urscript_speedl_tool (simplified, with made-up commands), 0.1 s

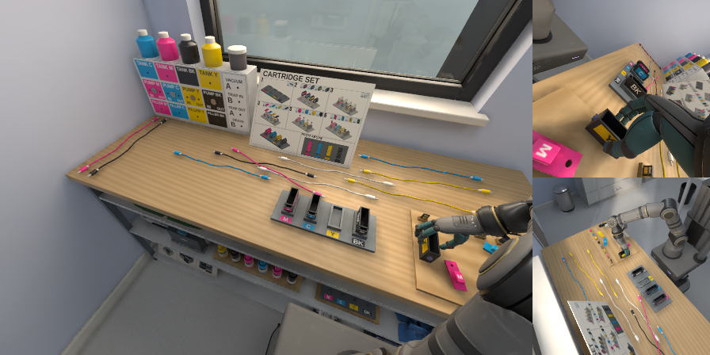R 427 501 254, 0 100 0, -91 0 42, 37, tips 12 14 105, 20 64 105, 6 64 105. Base. Camera 552, 0 72 70, 100 0 0

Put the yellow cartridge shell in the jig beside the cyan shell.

speedl(in_tool([0.000, 0.000, 0.000, 0.00, 0.00, 0.00]), a=5)
rq_move(137)
set_thumb([0.000, 0.000, 0.000])
set_index([0.000, 0.000, 0.000])
set_middle([0.000, 0.000, 0.000])
set_base([0.000, 0.000, 0.00])
